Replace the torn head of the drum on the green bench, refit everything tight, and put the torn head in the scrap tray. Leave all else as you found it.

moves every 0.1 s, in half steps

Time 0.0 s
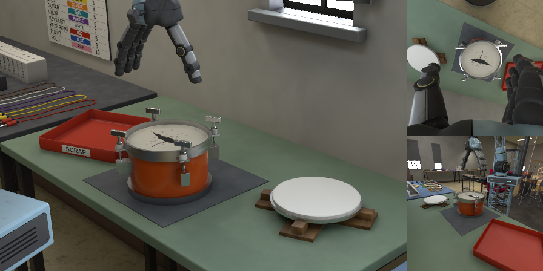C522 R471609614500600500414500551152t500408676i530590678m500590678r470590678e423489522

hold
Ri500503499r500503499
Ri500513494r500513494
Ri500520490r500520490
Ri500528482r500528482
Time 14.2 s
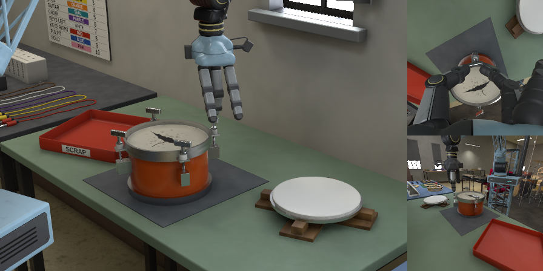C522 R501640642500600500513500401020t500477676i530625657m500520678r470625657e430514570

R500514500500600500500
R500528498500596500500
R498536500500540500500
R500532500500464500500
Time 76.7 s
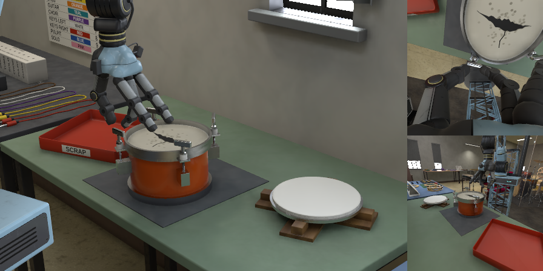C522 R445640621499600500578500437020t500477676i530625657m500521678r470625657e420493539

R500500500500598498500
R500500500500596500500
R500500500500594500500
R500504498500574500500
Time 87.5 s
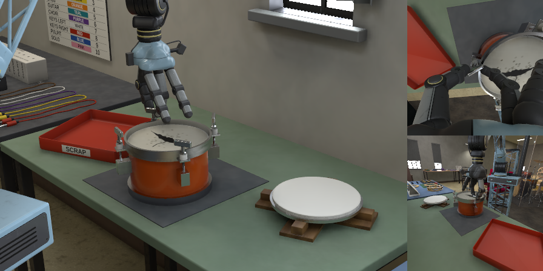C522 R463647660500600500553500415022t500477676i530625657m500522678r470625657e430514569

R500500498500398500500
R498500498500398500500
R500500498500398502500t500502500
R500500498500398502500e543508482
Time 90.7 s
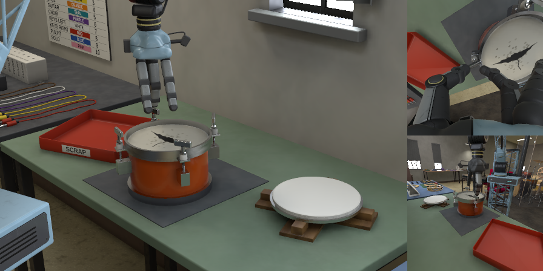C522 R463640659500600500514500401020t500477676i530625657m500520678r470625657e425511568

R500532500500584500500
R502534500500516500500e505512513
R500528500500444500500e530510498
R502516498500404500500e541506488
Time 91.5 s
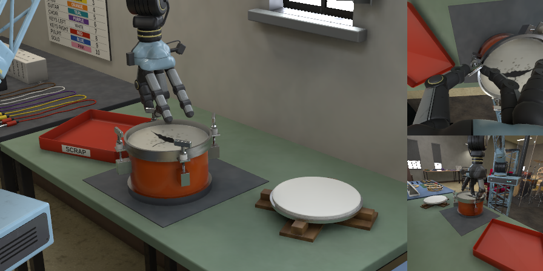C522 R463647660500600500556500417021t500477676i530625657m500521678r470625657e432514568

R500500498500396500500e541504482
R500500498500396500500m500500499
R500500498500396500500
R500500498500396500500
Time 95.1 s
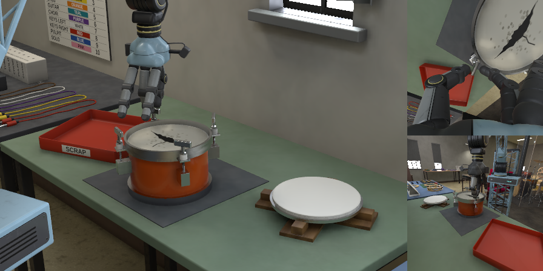C522 R463644660500600500470500405019t500477676i530622659m500520678r470624657e422512571

hold
R500510500500462500500
R500520500500422500500
R502518500500398500500e543508490
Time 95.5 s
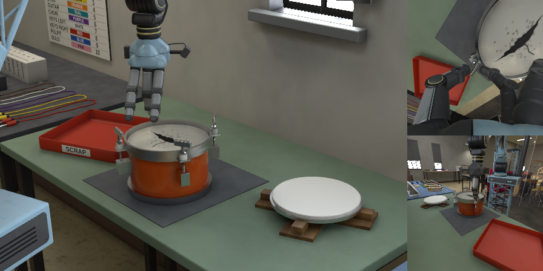C522 R462646660500600500494500400019t500477676i530622659m500520678r470624657e424513571

R500508500500396500500e544504484
R500500498500398500500e541502482
R500500498500398500500
R500500500500396500500
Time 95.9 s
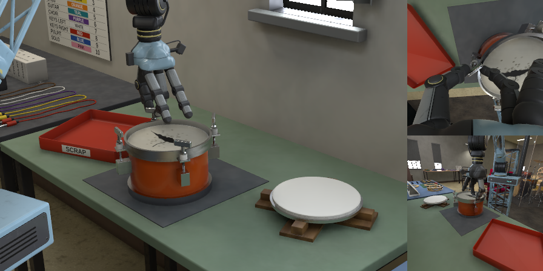C522 R463647660500600500561500421021t500476676i530622659m500521678r470624657e432514568

R500498500500396500500t500501500
R500500498500396500500e543508482
R500500498500396500500
R502500498500396500500t500501499
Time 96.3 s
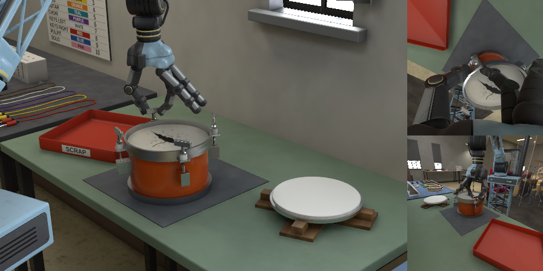C522 R462647660500600500598500482021t500476676i530622659m500521678r470624657e440515564

R502500500500398500500
R500500500500398502500t500502499e546514483
R502500498498396502500
R502500498498396500500
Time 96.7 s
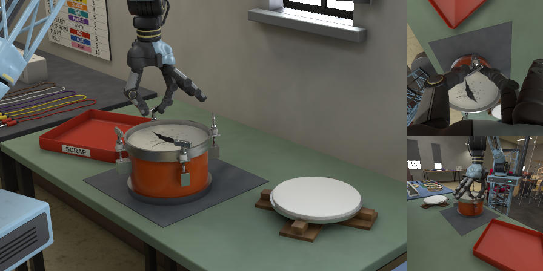C522 R462647660500600500590500543021t500476676i530622659m500521678r470624657e449518561

R500500500500396500500e544518484
R500500500500398500500
R504500497500398500500
R502500500500400500500t500502500e542522486
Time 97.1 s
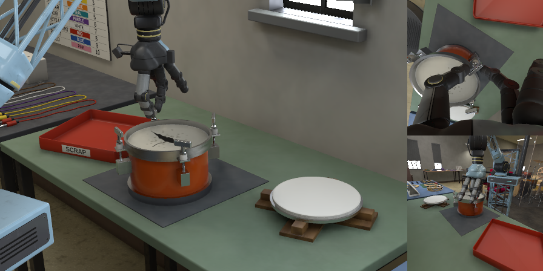C522 R462647660500600500539500592021t500477676i530622659m500521678r470624657e456521558

R500494500500430500500
R502484500500502500500
R500474500500568500500
R496466501500598500500t500502499e456470504
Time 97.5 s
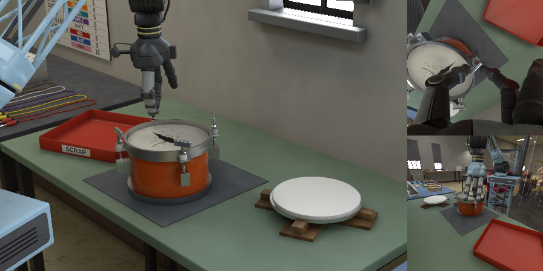C522 R463644660500600500522500598020t500478676i530622659m500521678r470624657e457521557

R500468500500604500500t500500499
R502480500500604502500t500499500
R498490500500602502500
R498498500500602500500
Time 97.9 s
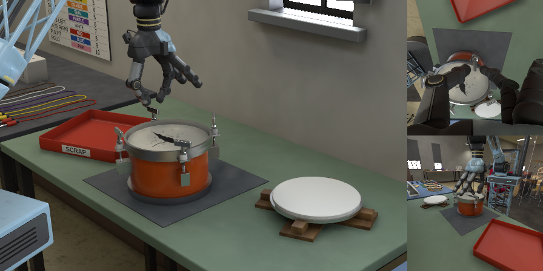C522 R463640659499600500581500559019t500478675i530622659m500521678r470624657e448516558

R500498500500602500500e462486513
R500500500500602500500
R502500500500602500500
R500500500500602500500e464490515
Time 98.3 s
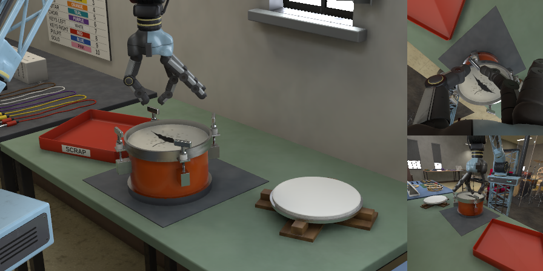C522 R463640659499600500600501492020t500478676i530622659m500521678r470624657e440513561

R498498500500602498500
R500500500500602500500
R498500500500602500500
R498500500500600500500e468496512
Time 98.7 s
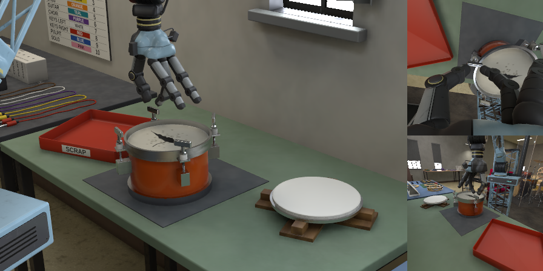C522 R463640660499600500576501435020t500478676i530622659m500521678r470624657e433511564

R500500500500600498500
R502500500500602500500
R500508500500596500500
R500520500500588500500
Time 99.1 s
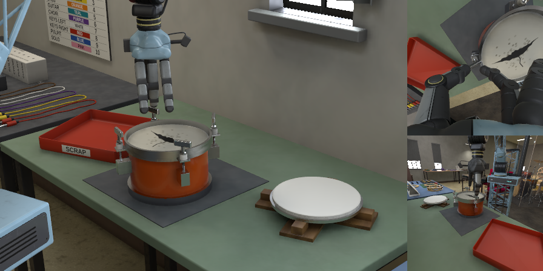C522 R463640660500600500515500401020t500478676i530622659m500521678r470624657e426511567

R500528500500574500500
R500530500500516500500
R500526498500450498500
R502518498500408498500
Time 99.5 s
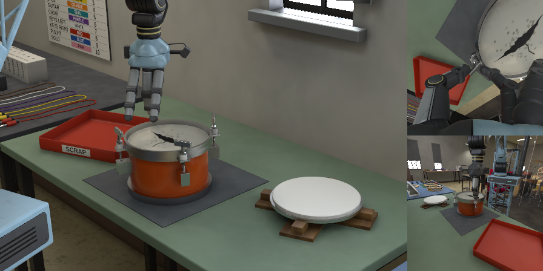C522 R462646660500600500493500400020t500478676i530622659m500521678r470624657e425513570

R500508500500396500500
R500502500500394500500
R500500500500396500500e544506484
R500500498500396500500
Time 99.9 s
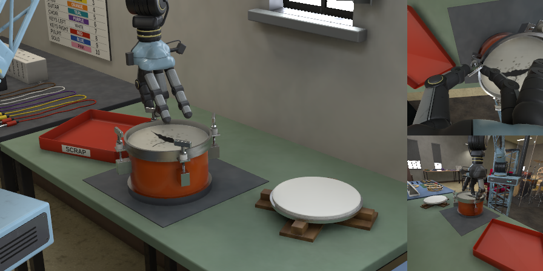C522 R463647660500600500560500420021t500477676i530622659m500521678r470624657e432514568

R500500498500396500500
R500500498500396500500
R500500498498398500500e544510484
R500500498498398500500t500501500
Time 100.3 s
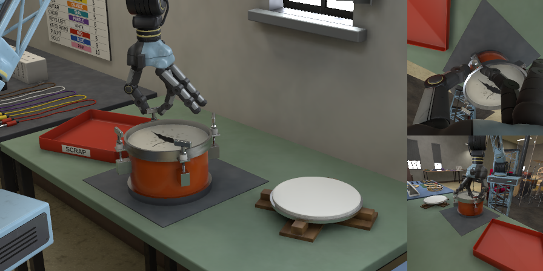C522 R462647660500600500596500472021t500476676i530622659m500521678r470624657e440515565

R502500500500396500500
R500500500500396502500
R502500498500396500500e546514483
R502500498500398500500t500502500
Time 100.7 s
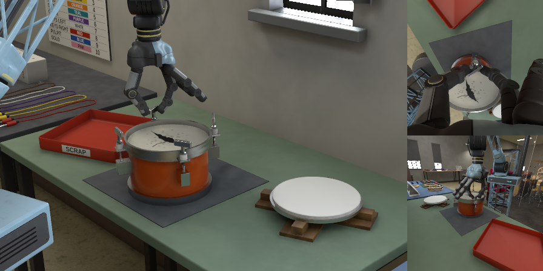C522 R462647660500600500587500550021t500476676i530622659m500521678r470624657e448518562

R502500498500398500500
R502500500500396500500
R502500500500396500500t500501499e544522486
R502500500498400500500
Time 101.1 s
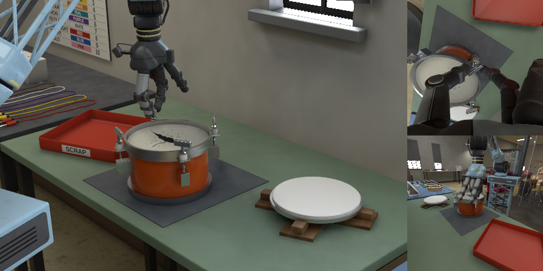C522 R462647660500600500532500595021t500477676i530622659m500521678r470624657e456521558

R502498500498424500500
R500486500500494500500
R500474500500562500500e473478499
R500466500500598500500e458470502
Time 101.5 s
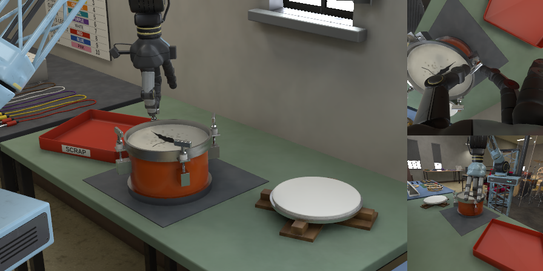C522 R463645660500600500512500599020t500477676i530622659m500521678r470624657e457521557

R500468500500604500500e456470502
R500478500500604500500t500500501
R498488500500602500500
R500498500500602500500
